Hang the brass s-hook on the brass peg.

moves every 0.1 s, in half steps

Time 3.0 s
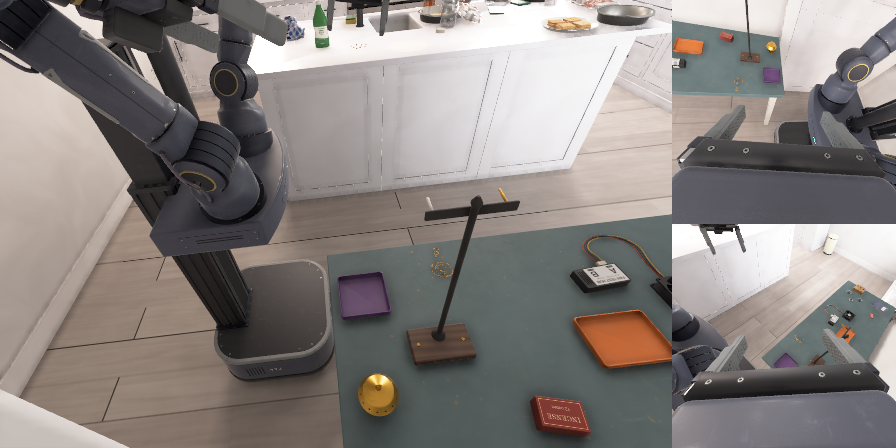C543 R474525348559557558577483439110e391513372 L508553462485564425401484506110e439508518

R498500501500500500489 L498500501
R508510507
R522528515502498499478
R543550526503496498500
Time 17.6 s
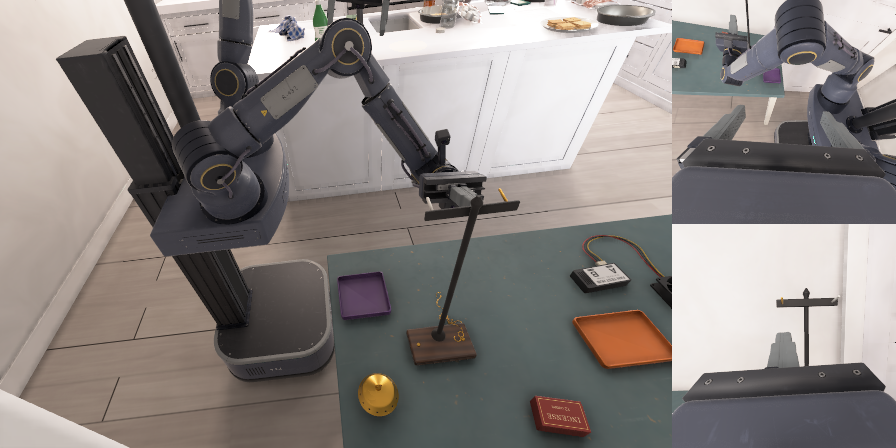C543 R549594349504469405400497497000e500551420 L508553463485564425401484506110e439508518

R504574486545530481540
R504582484546532480540
R503584482546530480538
R502584480545530481500
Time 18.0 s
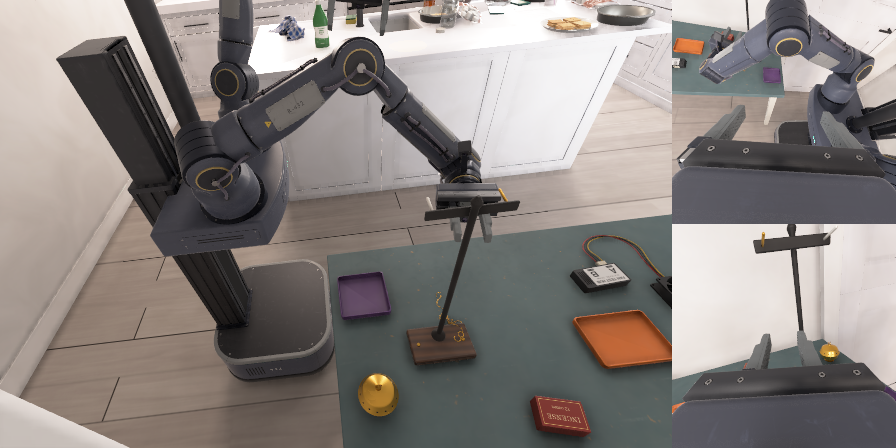C543 R551610346480501402402508520045e505556409 L508553463485564425401484506110e439508518

R501582478546530480500
R503578477545530481500
R502572476546532480500
R500568472545532481500
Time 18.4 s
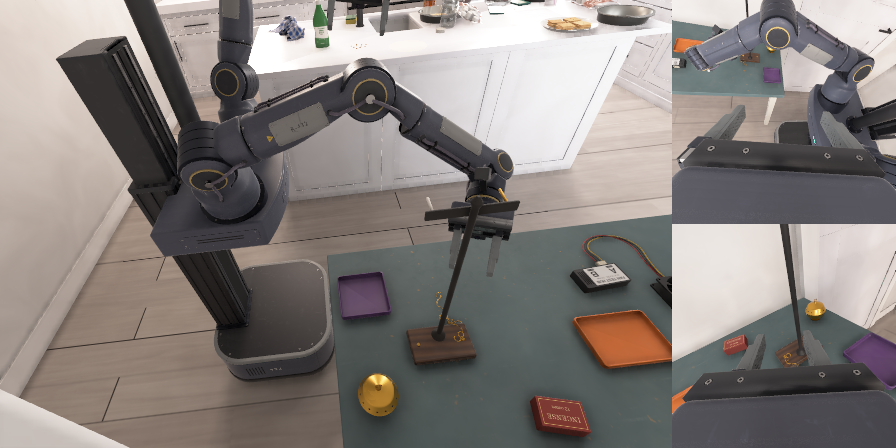C543 R552627341461536415411510545054e509562395 L508553463485564425401484506110e439508518

R499560470544532479500
R498558469542530480500
R499554466538528482500
R498552464535526484500
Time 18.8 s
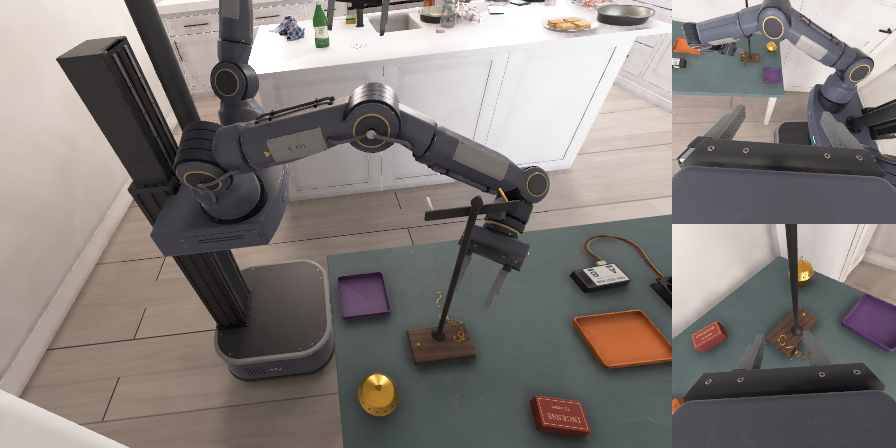C543 R552639335452564440425505565054e510568380 L508553462485564425401484506110e439508518

R499544466525518488500
R498534469515510494500
R496520481
hold
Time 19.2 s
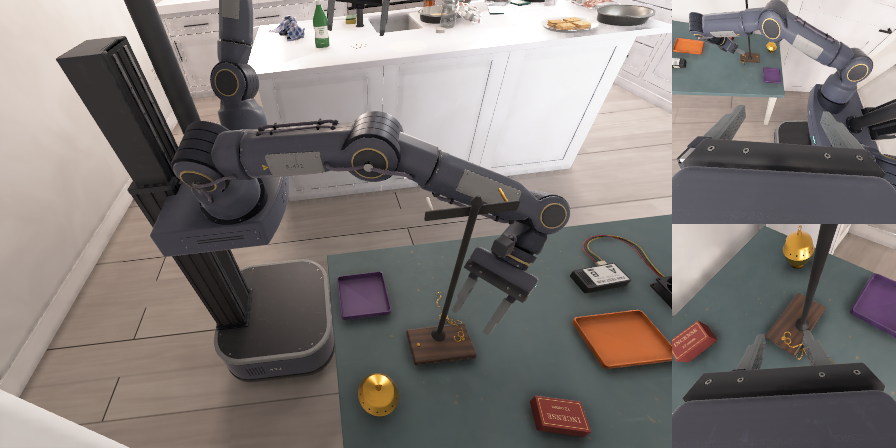C543 R552647329450573453431500573054e510575372 L508553462485564425401484506110e439508518

hold
R498496501
hold
hold
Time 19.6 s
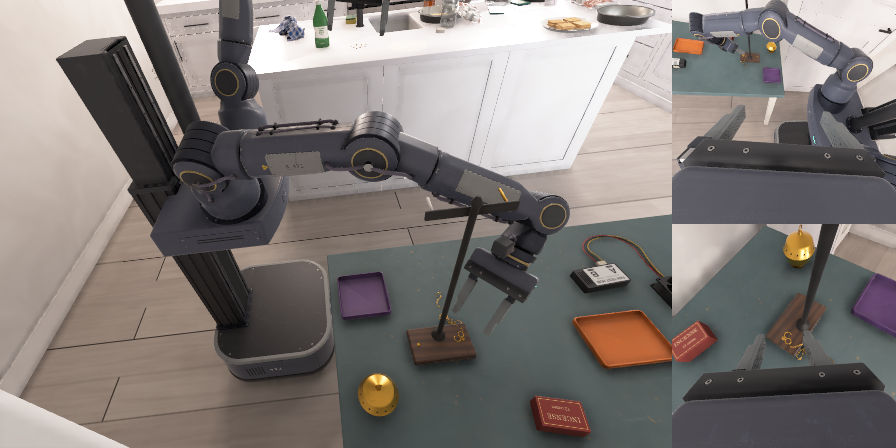C543 R552647329450573453431500572054e510575372 L508553462485564425401484506110e439508518

hold
hold
hold
R497498502
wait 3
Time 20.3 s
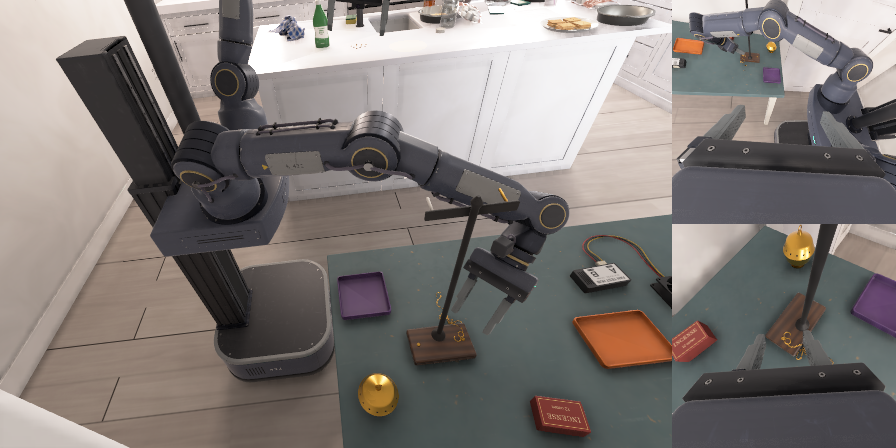C543 R552647329450573453431500572054e510575372 L508553462485564425401484506110e439508518

R488512500500500500479
R479524500
R477534500
R481536499
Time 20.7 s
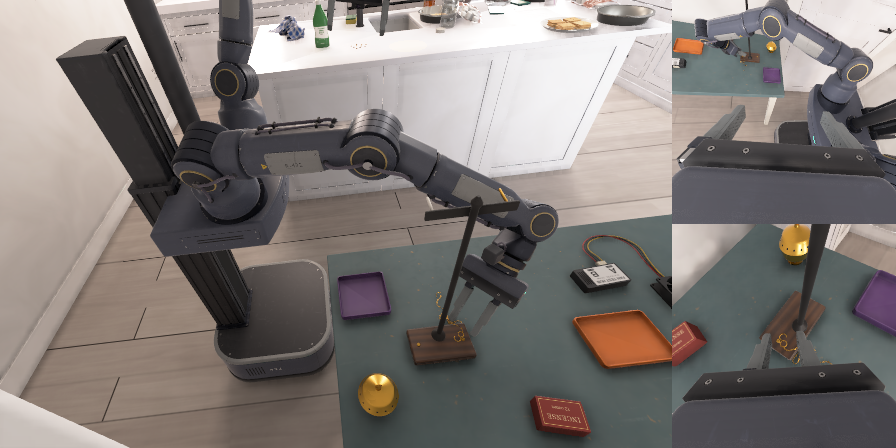C543 R549652329450573453431500572033e509574371 L508553462485564425401484506110e439508518

R486534499
R493526500
R496512500
hold
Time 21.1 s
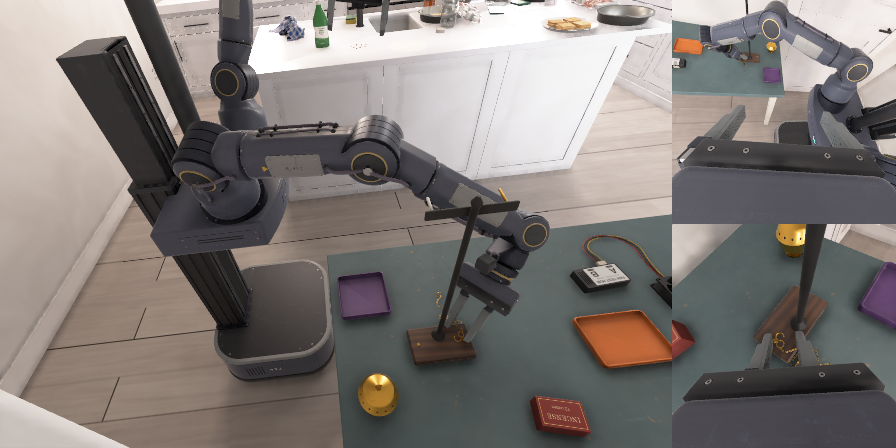C543 R547657329450573453431500572033e510576371 L508553462485564425401484506110e439508518

hold
R498500501
R498502501
R498504501
hold
R498502501
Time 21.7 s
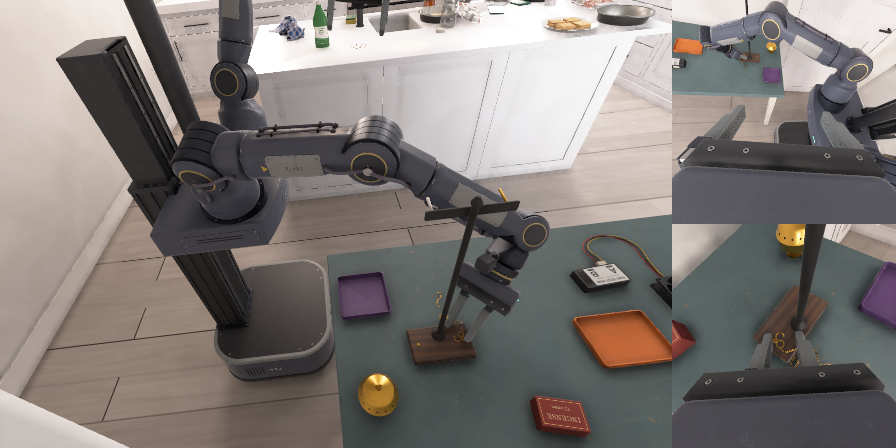C543 R547657329450573453431500572033e510576371 L508553462485564425401484506110e439508518

hold
R497500502
hold
hold
R498500501502500499483
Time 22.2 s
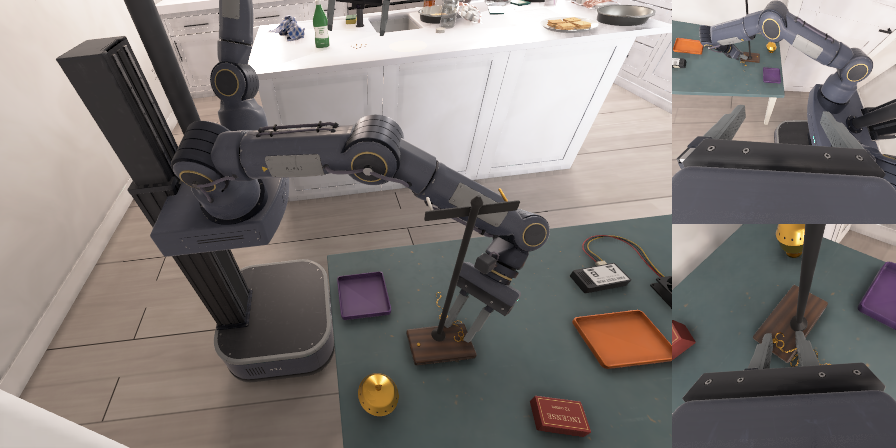C543 R547657329450573453431500572033e509576371 L508553462485564425401484506110e439508518

hold
hold
hold
R496500500
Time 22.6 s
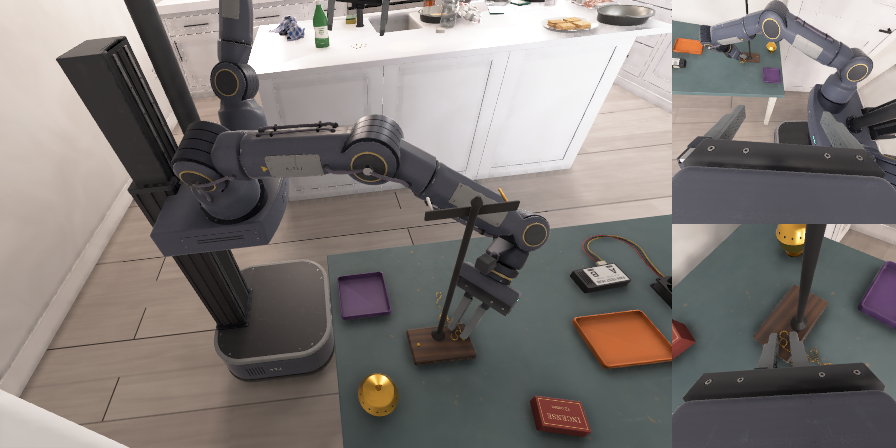C543 R548657329451573453431500572016e509576371 L508553462485564425401484506110e439508518

hold
hold
hold
hold
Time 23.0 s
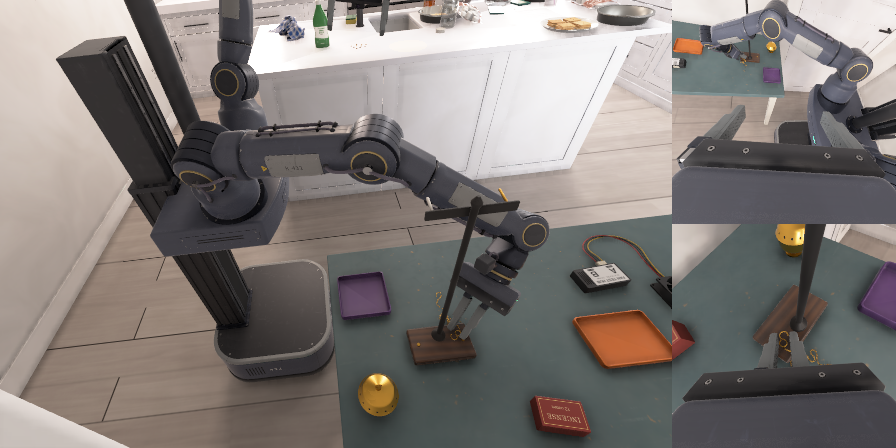C543 R547657329451573453431500572016e509575371 L508553462485564425401484506110e439508518

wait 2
R503500501
R505498501
R510498501
R511498503
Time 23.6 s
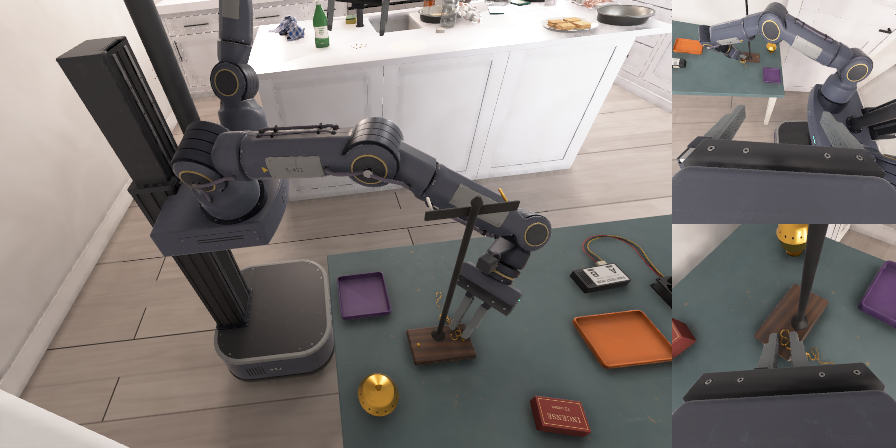C543 R549657329450573453431500572016e510578371 L508553462485564425401484506110e439508518

R509498504
R507498508
R507498508
R507498508
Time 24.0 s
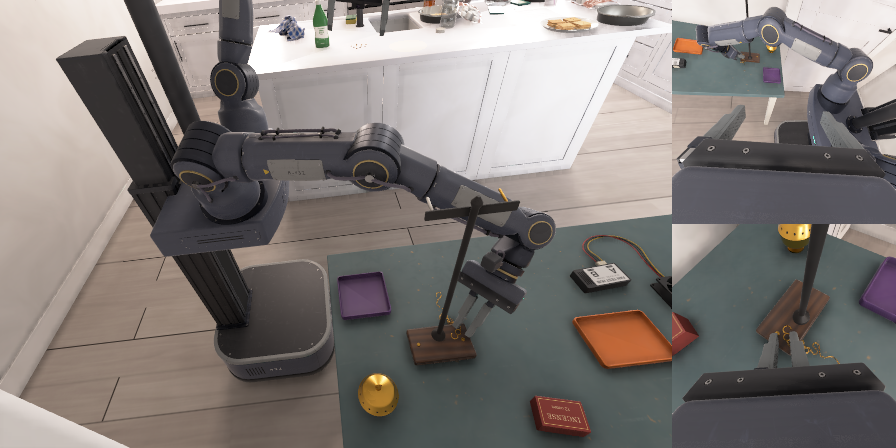C543 R551657330450573453431500572016e510580372 L508553462485564425401484506110e439508518

R503496505
R498494504500500500506
R494490501
R493490500
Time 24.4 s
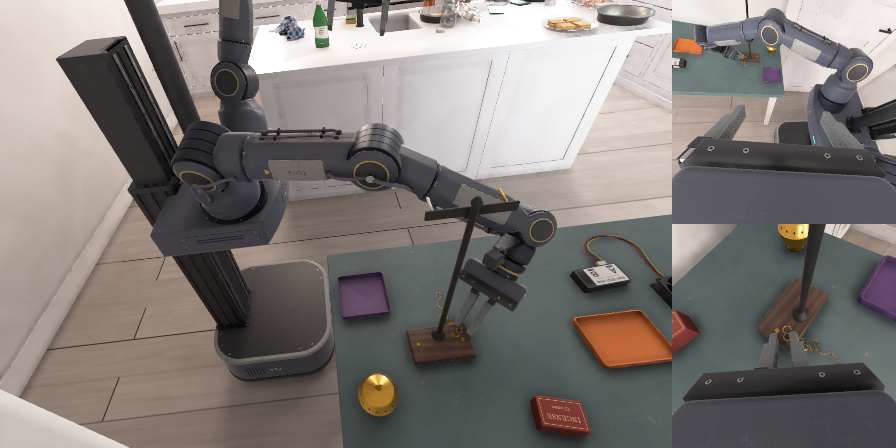C543 R551656331450573453431500572016e510580372 L508553462485564425401484506110e439508518

hold
R496496500
hold
hold
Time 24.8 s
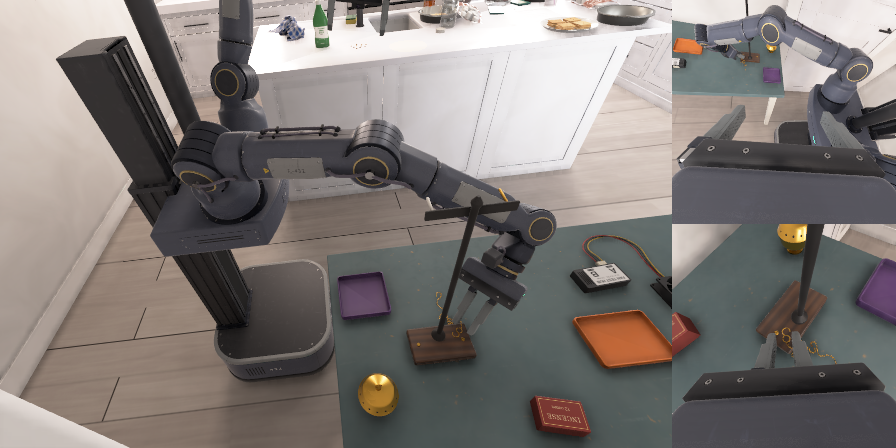C543 R551656330450573453431500572022e510578372 L508553462485564425401484506110e439508518

hold
hold
R492494498499504498500
R485490495499508498500
R484496496500506500500
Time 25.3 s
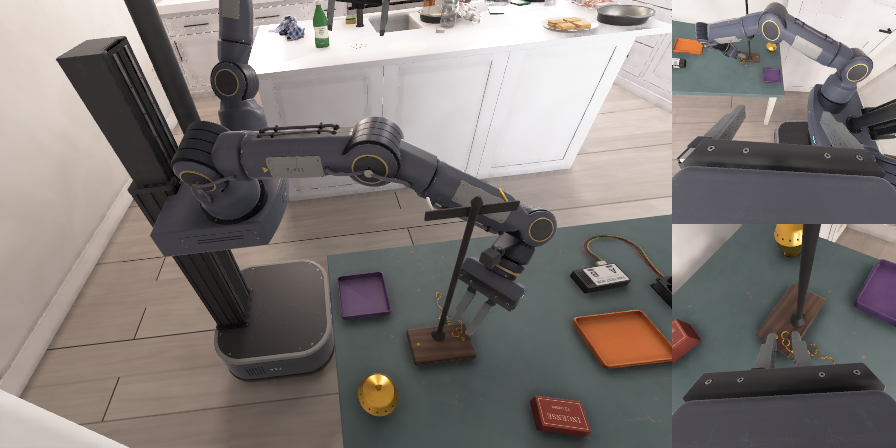C543 R549655330449573455434500575022e510577371 L508553462485564425401484506110e439508518

R487504498500504500500
R493506500500502500500
hold
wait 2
R498498501
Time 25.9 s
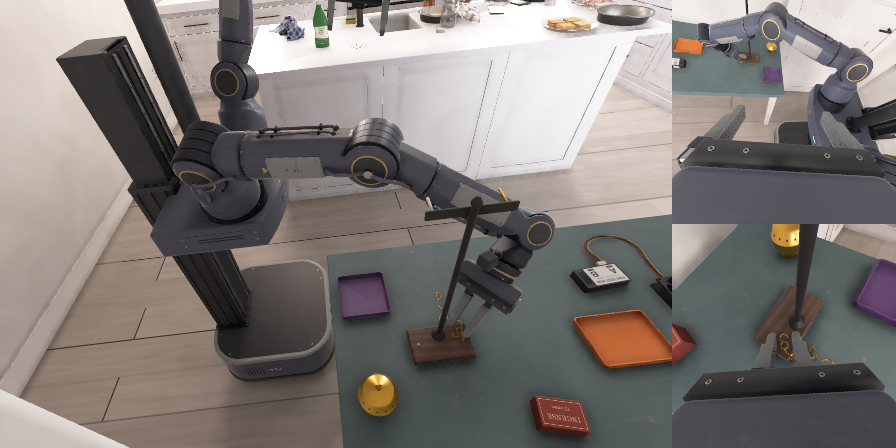C543 R548656329449573455434500575022e510577370 L508553462485564425401484506110e439508518

R498502501
R498504501
R498504501
R497502499
